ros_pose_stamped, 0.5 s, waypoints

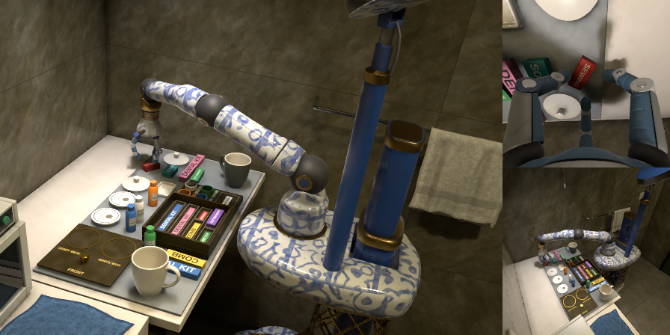R 652 -220 879, 0 1 -100, 84 -55 -1, 54, tips 0 -35 146, 31 18 146, -30 17 146. Base. Camera -69 1313 1798, 19 -85 -48, -95 -28 11
pose: {position: {x: 0.6522, y: -0.2196, z: 0.8785}, orientation: {x: -0.880, y: -0.474, z: 0.000, w: 0.004}}
gripper: {position: 0.0540}
thumb: {thumb_x: 0.0000, thumb_y: -0.0350, thumb_z: 0.1463}
index: {index_x: 0.0307, index_y: 0.0176, index_z: 0.1460}
middle: {middle_x: -0.0302, middle_y: 0.0170, middle_z: 0.1465}
base: {forward: 0.0000, left: 0.0000, turn_left: 0.000}

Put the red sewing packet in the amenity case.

pose: {position: {x: 0.6519, y: -0.2178, z: 0.8620}, orientation: {x: -0.878, y: -0.478, z: 0.000, w: 0.000}}
gripper: {position: 0.0499}
thumb: {thumb_x: 0.0000, thumb_y: -0.0330, thumb_z: 0.1463}
index: {index_x: 0.0287, index_y: 0.0166, index_z: 0.1460}
middle: {middle_x: -0.0278, middle_y: 0.0160, middle_z: 0.1465}
base: {forward: -0.0001, left: 0.0000, turn_left: 0.000}
